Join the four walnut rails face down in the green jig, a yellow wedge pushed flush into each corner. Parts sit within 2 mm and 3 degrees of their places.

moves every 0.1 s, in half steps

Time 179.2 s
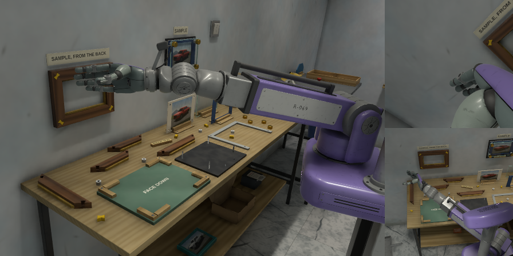C522 R441547438426503433433504574093t515490622i521603619m504605623r487605619l472601598e521553457

R503498501
Rm500499500
Ri498500500m500485501r500493502l500498501
Ri496500500m500461494r500464501l501481507
Ri495500500m501443477r501442485l504457503
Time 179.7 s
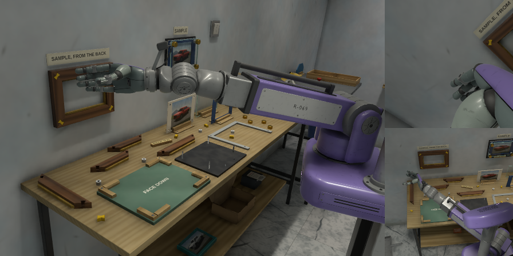C522 R441547438426503433433504574085t515490622i518603619m504577621r487582623l472590604e521553457

Rm502450466r503440464l509440482
Rm502471471r504463462l509453467
Rm501490484r503485473l507476471
Rm501497494r501496488l502495487
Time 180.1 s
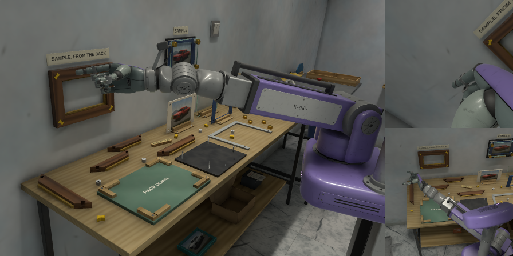C522 R441547438426503433433504574065t515490622i516603619m506537589r491533584l480534577e521553457

Rr500499494l502498494
R501500506502500499500t500504500i499497501l501499497
R500506511508498499500t500508500i499494502
R502514519514498498500t500510500i500491503
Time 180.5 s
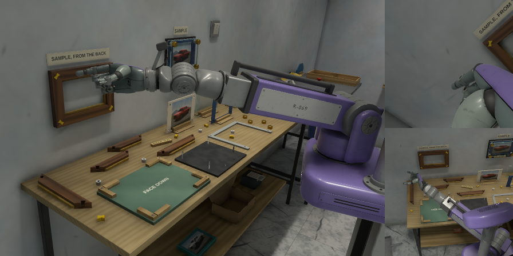C522 R441548439426505433433503574059t515494622i515600620m507536587r491532578l481532571e521553458

R501522526523498497500t500510500i500490503
R499530533530498493500t500511500i500490502
R498536540535498491500t500511500i500490502
R500542544536498488500t500510500i500489501
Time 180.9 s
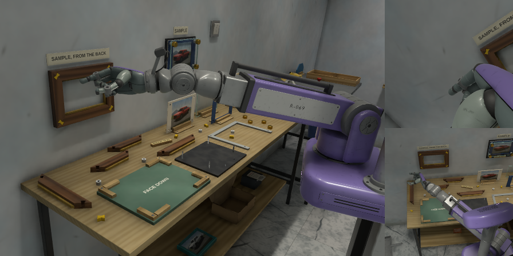C522 R441555446428524434431490572037t515509622i515586623m507536587r491532578l481532571e521554463

R500544544536500488500t500507500i500494501
R498546545538502487500t500506500i500496500
R499544547538502487500t500499500i500495500m500500499
R500546548537502486500t501511498i501480498m500499496r500499496l501499497
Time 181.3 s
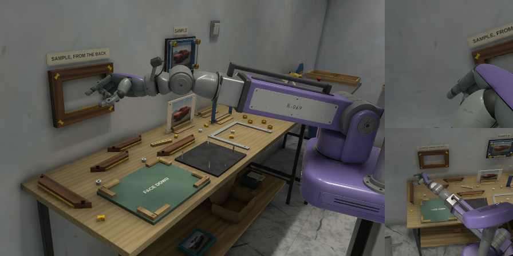C522 R440566455431546444430478568028t515514622i515578623m507536587r491532578l481532571e520556468

R499548547537504484500t500496500i499500500m499500500r500499500l501500500
R497550547536506482500t500499500m500500501
R498550549535506480500t499497500r500500501
R498550549535506480500t500501500i500503500
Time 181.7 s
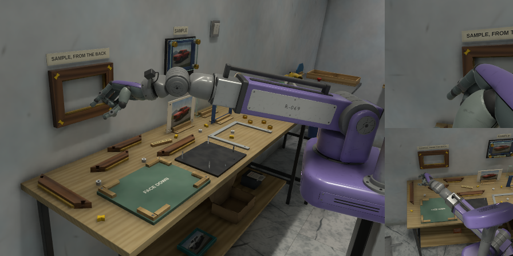C522 R440577465437567460429470564027t515515622i515579623m507536587r491531578l481532570e518558472

R498552549534508478500
R497552547531508477500
R496552550531508475500
R496554550530508474500
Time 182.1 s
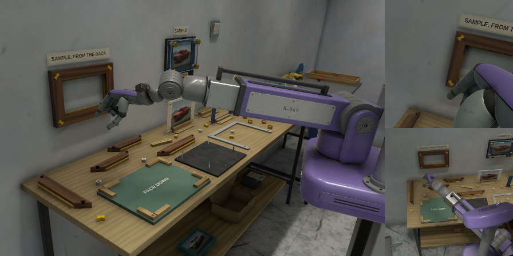C522 R439589476448583480427468561027t515516622i515579623m507536587r491531578l481532570e513560473

R495554548530508474500
R495552548527508473500
R495552548526508471500
R495552548526506469500
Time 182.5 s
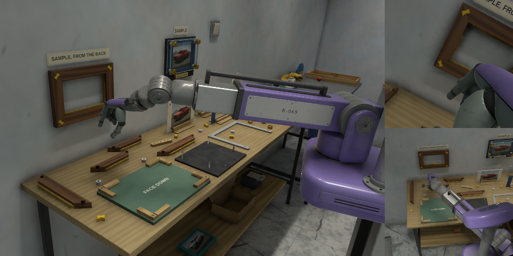C522 R438601486465594499424472559027t515516622i515579623m507536587r491531578l481532570e505564474

R494552546525504467500
R495552548522504466500
R494552546522504466500
R494550546522504466500
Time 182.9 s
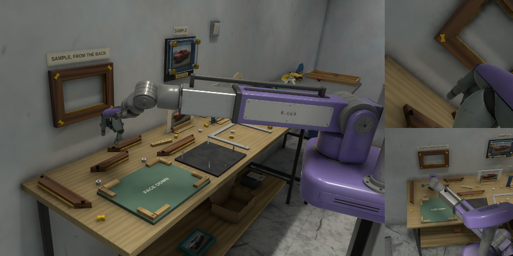C522 R438612496488598515420481557027t515516622i515579623m507536587r491531578l481532570e495568476

R494548544519502465500
R495548542518500466500
R495548542517498464500
R496544539516498467500
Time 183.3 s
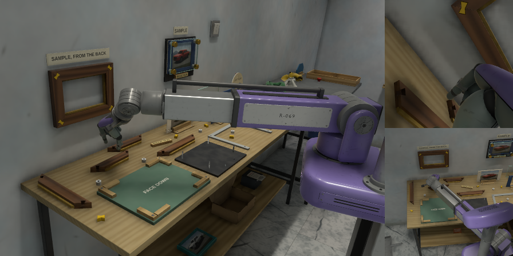C522 R437622505512596527417495555027t515516622i515579623m507536587r491531578l482532570e483574479

R496538535515498469500
R497528528511498475500
R498520521507498482500
R500514515505498487500
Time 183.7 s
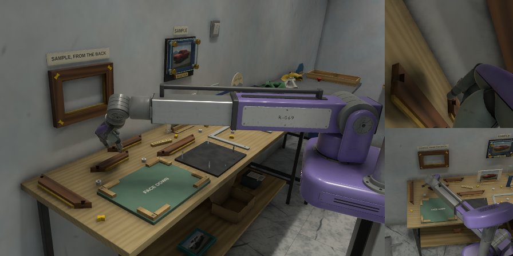C522 R437628510526590534416504554027t515516622i515579623m507536587r491531578l481532570e475579481

R500510509503498492500
R500504504503498497500
hold
R503496501500500500500
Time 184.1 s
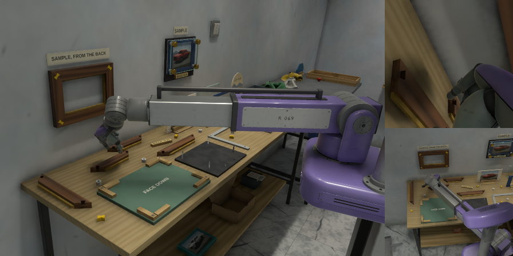C522 R437629511529589536415506553027t515516622i515579623m507536587r491531578l482532570e473580481

hold
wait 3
R503496503
R505496502
hold
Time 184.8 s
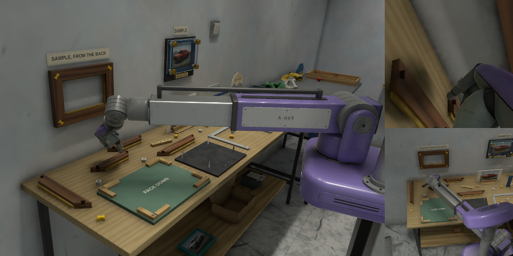C522 R437629511529589535416506553027t515516622i515579623m507536587r491531578l482532570e473580482

hold
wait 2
R503502501
R503506501
R501508502
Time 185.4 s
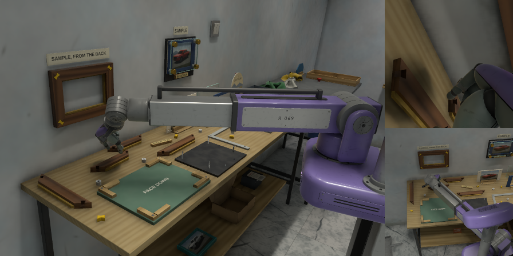C522 R437630511529589535416506553027t515516622i515579623m507536587r491531578l482532570e473581481

R501508502
R503508501
R503508501
R503508501
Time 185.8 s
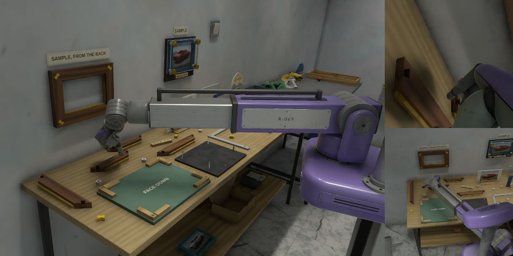C522 R437632511529589535416506553027t515516622i515579623m507536587r491531578l482532570e473582481

R501508502
R503508501
R503508501
R502508499
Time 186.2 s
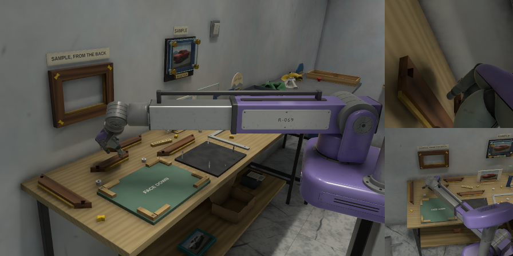C522 R437634511529589535416506553027t515516622i515579623m507536587r491531578l482532570e473584481

R500508500
R503508501
R503508501
R503506501
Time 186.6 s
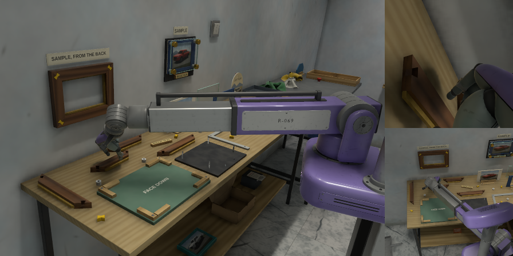C522 R437636511529589535416506553027t515516622i515579623m507536587r491531578l481532570e473586481

R501506502
R503508501
R503508501
R503508501
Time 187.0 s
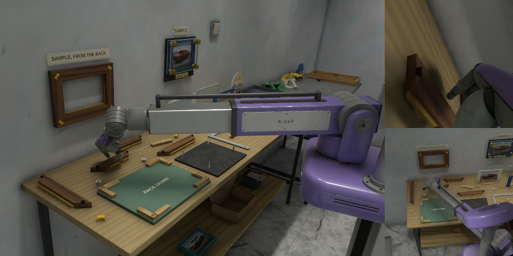C522 R437638511529589535416506553027t515516622i515579623m507536587r491531578l482532570e473588481

R503510501
R503510501
R503508501
R501506502
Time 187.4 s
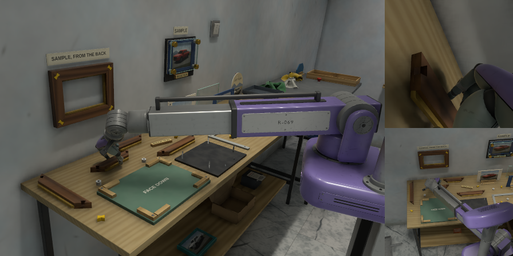C522 R437641511529589535416506553027t515516622i515579623m507536587r491531578l482532570e473590481

R501504502
R503502501
R503502501
R503502501
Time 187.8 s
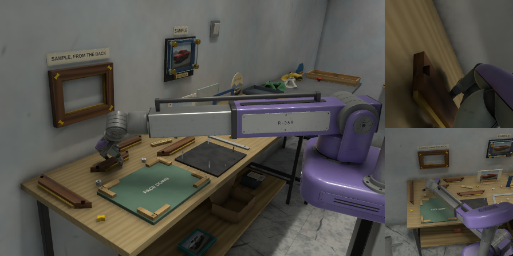C522 R437642511529589536416506553027t515516622i515579623m507536587r491531578l482532570e473591481

R503498501
hold
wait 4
R500492504t500502500i501501500
R498486505t500504500i500498500
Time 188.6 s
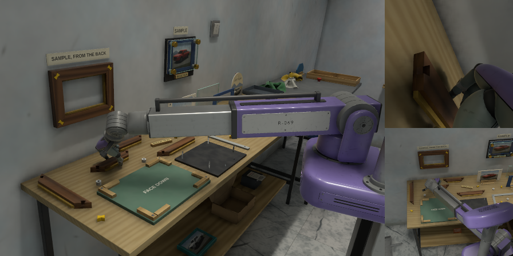C522 R437641511529589535416506553027t515516622i515579623m507536587r491531578l482532570e473590481

Rt500508500i500494500
R501492502t500510500i500491500
Rt500504500i500492500
Rt500503500i500494500
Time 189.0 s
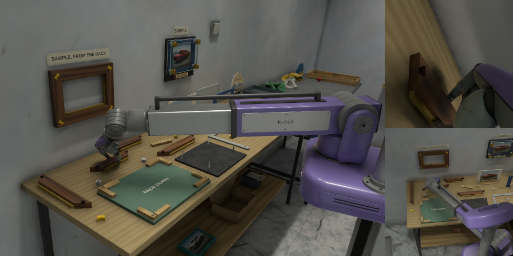C522 R436640511529589535416506553015t515524622i515572623m507536587r491531578l482532570e472589482

Rt500500499
Rt501506498i501492499m500500498r500500498l501500499
Rt501511497i501488498m500498496r500499496l502499496
R503498501t501513497i502488498m500498496r500499496
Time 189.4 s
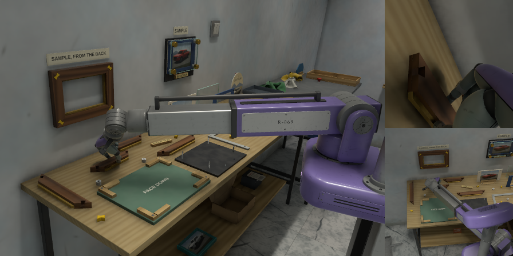C522 R436640511529589535416506553013t515524622i515568623m507535584r491531576l482531568e472589482

Rt501513497i502488498m500498496r500499496l502499496
Rm500498496r500499496l502499496
Ri501488498m500498496r500499496l501499496
Rm500499496r500499496l501499496
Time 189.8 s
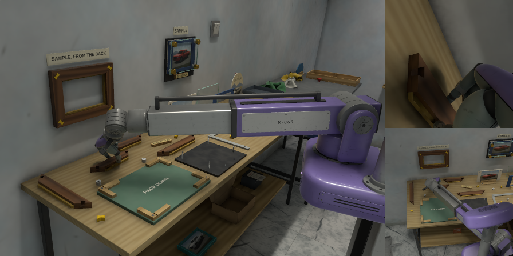C522 R436640511529589535416506553012t515524622i515568623m507533579r491529572l483530563e472589482

Rm500499496r500499496l501500497
R503494501m500499496r500499496l501500497
R503484501m500499496r500499496
R502470499500498500500m500499496r500500496l500501498
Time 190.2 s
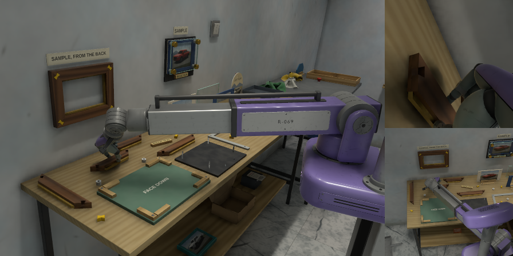C522 R436638511529589535416506553011t515524622i515568623m507532575r492528568l484530559e472588482

R500454496500496500500
R500444485500488500500m500500497r500500496l500501499
R500438471500480500500
R502446460502470499500
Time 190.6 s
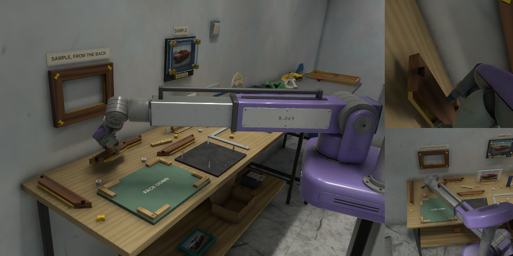C522 R436628507525589538411506544011t515524622i515568623m507532571r492528565l483531557e474580480

R501456453502464499500m500501498r500501497
R504470450502462499500
R508476448500462500500
R511482447500462500500
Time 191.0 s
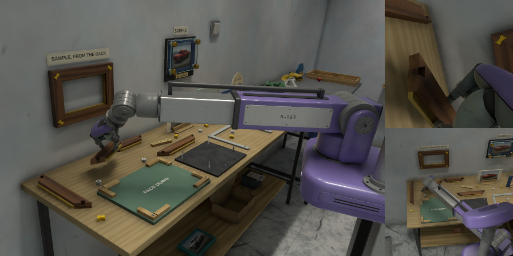C522 R436622497515588545402506519012t515524622i515568623m507533570r492529564l483531556e481574474

R514486448500462500500
R516490447500462500500
R520492447500462500500
R524494450500462500500
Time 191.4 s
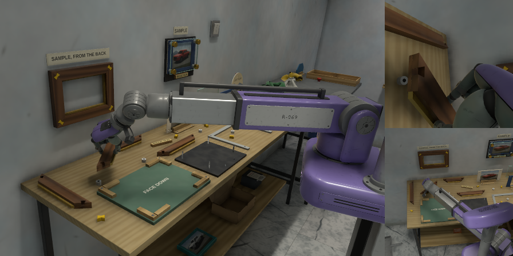C522 R438620486502588548401507492012t515524622i515568623m507533570r492529564l483531556e489573470

R528494450500462500500
R530496449501462502500
R533498450501462502500
R536502449500460500500
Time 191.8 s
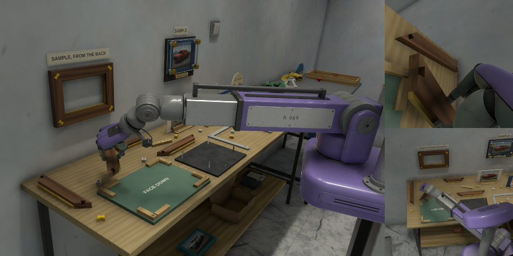C522 R444620475489587548406506466012t515524622i515568623m507533570r492529564l483531556e498573467

R539504450500462500500
R543504450500462500500
R546506451500462500500
R550510449500460500500
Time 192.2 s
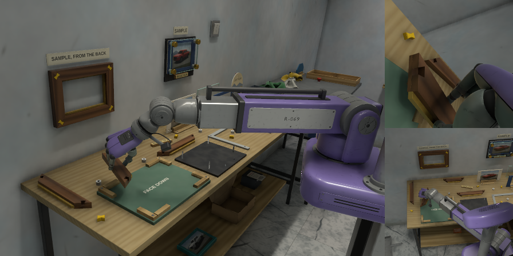C522 R450621466478587544417507445012t515524622i515568623m507533570r492529564l483531556e508574465

R552514450500462500500
R551516453500464500500
R546518460500468500500
R538520468500474500500
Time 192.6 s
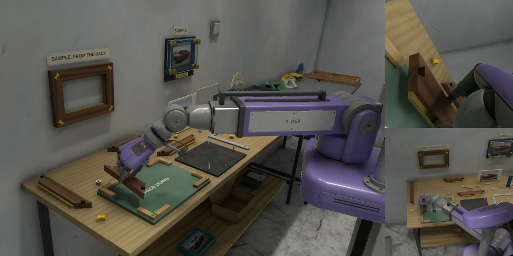C522 R461625455465586537435507424012t515524622i515568623m507533570r492529564l483531556e517577464

R531524477497482499500
R522524486497488499500
R512520492
R505512498500498500500
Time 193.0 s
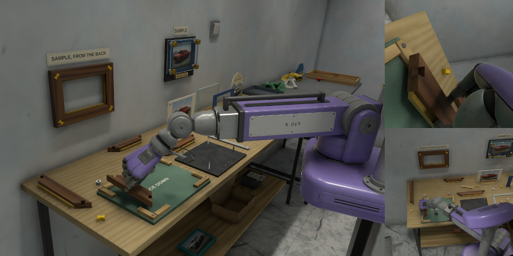C522 R464630452463586534441507420012t515524622i515568623m507533570r492529564l483531556e521581463

hold
hold
R501498502
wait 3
R503500501500498500500
R503504501
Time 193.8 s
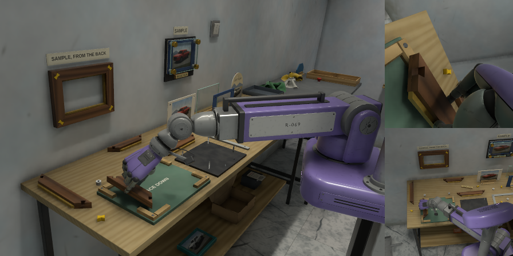C522 R464631452463586534441507419012t515524622i515568623m507533570r492529564l483531556e521582463

R503508503499498503500
R501508502
R503510501t500512497
R503510501
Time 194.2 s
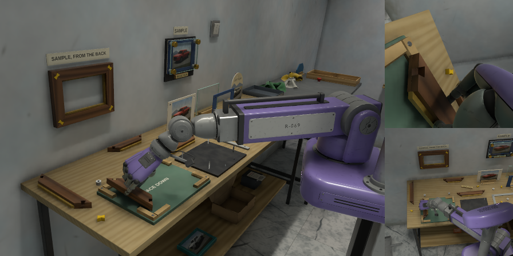C522 R464633452462586533442506419012t515524622i515568623m507533570r492529564l483531556e522584464

R503510501
R502508499
R504506498499500498500
R505504498498500496500
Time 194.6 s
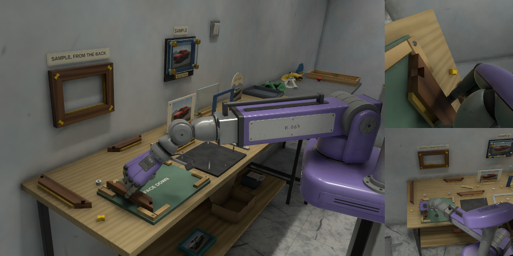C522 R464635452462586533442506419012t515524622i515568623m507533570r492529564l483531556e522585464

R504504500496500495500
R501504502495500494500
R498504501496500495500
R497502497497500497500
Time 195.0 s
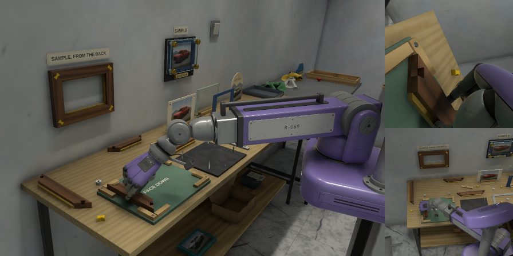C522 R465636452465589531442506419011t514524622i515568623m507533570r492529564l483531556e520586464

R497500497
R500500500499500498500
R501500502
hold
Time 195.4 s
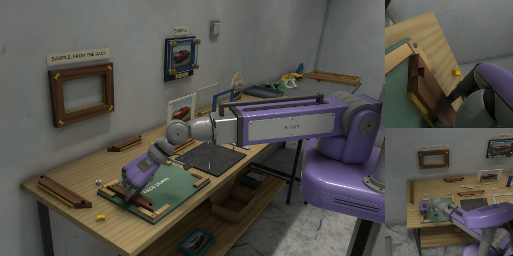C522 R464637451466589530442506419012t515524622i515568623m507533570r492529564l483531556e519586464

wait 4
R501500502
hold
hold
Rt501509498i502491499r500500499
Rt500503500i500497500
Rt500499500i499500500r499500500l499500500
Ri500501500r499500500l500500499
Rt500499500i500501500r500500499l501500500
Ri500501500r501500500l501500500
Rt500497500i500503500
Rt500493500i500509500m500500504r500500503l500500502
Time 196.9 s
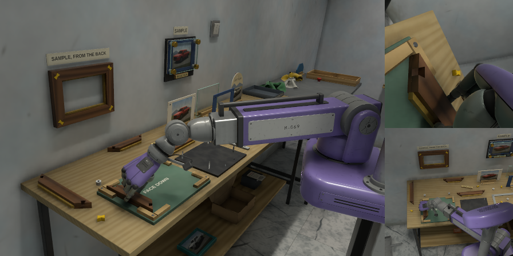C522 R464637451466589530442506419015t514521622i515571623m507533570r493529564l483531556e519586464

Rt501490500i500509500m500501505l500500508
R500498500t501494500m500502511r499501509l500499509
Rt501499500i500502500m500501506l500501507
Rt500503500m500501504r499501504l500501504
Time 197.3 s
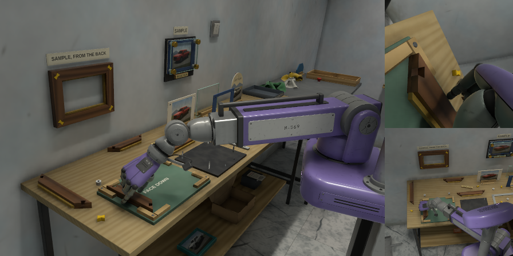C522 R464637451466589530442506419028t515514622i515579623m507534579r492530573l482530564e519586464

Rm499501503r500501503l500501502
R501490502r500501503l500501502
R501476502m500501503r500501503l500501502
R492460508498500501500m500501503r500501503l500501505
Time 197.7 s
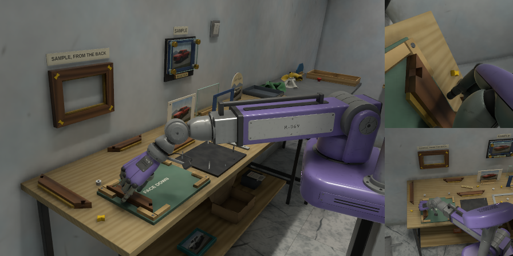C522 R464636451466589530442506419026t515516622i515579623m506535582r492531576l482532567e519585464

R480450513m500501503
R454452519497500503500m500501503l500500502
R427460522496500506500l500500501
R407472522494500507500m500501502
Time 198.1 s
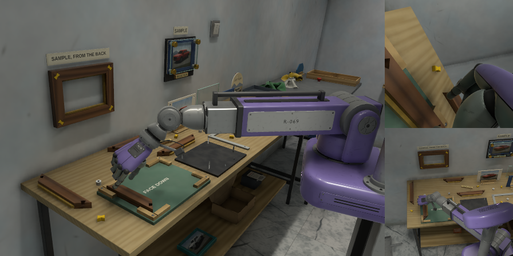C522 R455626454465589529442503419026t515516622i515579623m507536585r492531579l482532570e511578467

R401484518494500507500
R399492514
R401498509495500504500
R401500509496500506500
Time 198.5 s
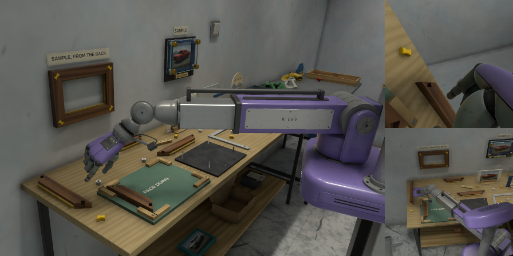C522 R434624457462589526442499419027t515516622i515579623m506537587r492532579l482532571e492578471

R400504507
R408508506498500505500
R420512503
R440514503497500503500
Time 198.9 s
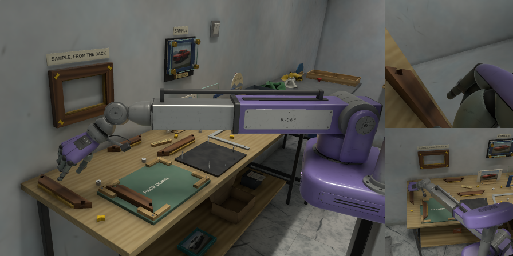C522 R415626458460588524442496419027t515516622i515579623m506537587r492532579l482532571e474580472

R457518502
R475516502
R487514501
R498508501
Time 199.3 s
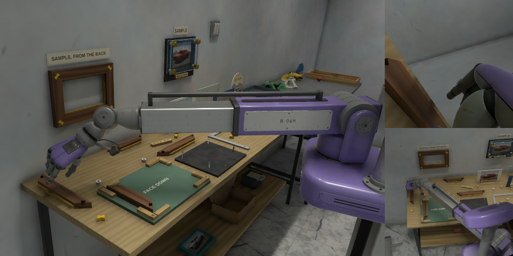C522 R408630458459588524442495419027t515516622i515579623m506537587r492532579l482532571e467584472

hold
hold
R503498501
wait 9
R503506501
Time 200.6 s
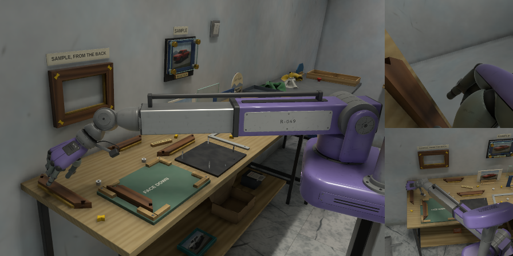C522 R408631458459588524442495419027t515516622i515579623m506537587r492532579l482532571e467585472

R504516500
R504522500501500502500
R504522500
R503520501
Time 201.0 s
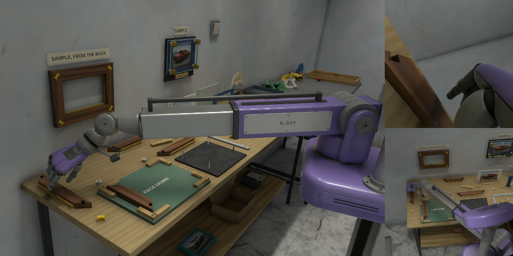C522 R408635458459588524442495419027t515516622i515579623m506537587r492532579l482532571e468588472

R503520501i500504500
R503516501t500504500i500501500
R503510501t500507500i500496500
R503504501t500510500i500492500
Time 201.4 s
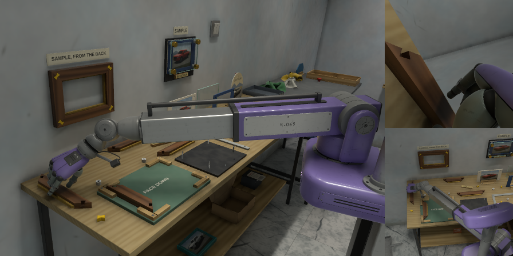C522 R409639458459588524442495419024t515520622i515580623m506537587r492532579l482532571e468592472

R503502501i500493500
Rt500502500i500494500
Rt500498500i500495500
Rt500502499i500492499m500499499r500500498l500500499
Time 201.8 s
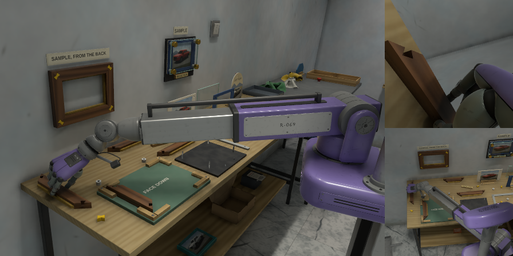C522 R409640458459588524442495419015t515524622i515572623m506537587r492532579l482532571e468592472

Rt501505498i501491499m500498496r500499496l501499497
Ri501494499l501499496
Rt501507498i501494499m500498496r500499496l501499496
Rm500498496r500499496l501500497
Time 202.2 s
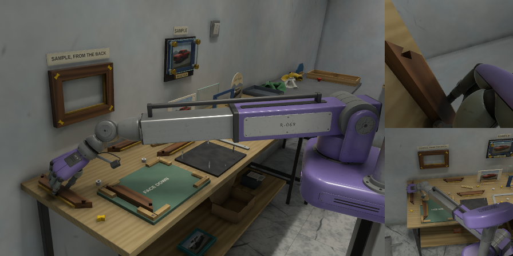C522 R409640458459588524442495419013t515524622i515569623m507535583r492531575l483531566e468592472

Rt500507499m500498496r500499496l501500497
Rm500499496r500499496l501500497
R503496501t500508499i501493500m500499496r500499496l501500497
Rr500499496
